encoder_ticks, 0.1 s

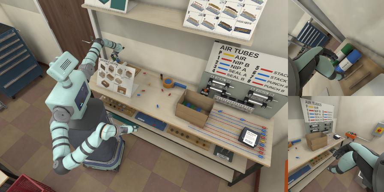R joints 59 78 -24 107 116 -80 78, 493 -231 432, 0 57 -82, 100 0 0, 32, tips 13 17 105, 18 62 106, 4 62 105. L joints 22 105 -87 63 129 -68 140, 78 788 109, 7 -3 -100, 92 -39 8, 48, tips 12 -9 104, 18 -69 105, 4 -70 105. Torso joints 318. Base. Camera 680 -706 1323, -12 62 -77, 99 15 -4
2720,2930,1770,3262,3366,1137,2936,32,13,17,105,18,62,106,4,62,105,2302,3242,1064,2767,3520,1270,3640,48,12,-9,104,18,-69,105,4,-70,105,318,0,0,2048

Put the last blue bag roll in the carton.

2721,2927,1768,3255,3366,1136,2931,32,13,17,104,18,62,106,4,62,105,2306,3243,1065,2769,3516,1265,3646,48,13,-9,104,18,-70,105,4,-70,105,318,-22,8,2048
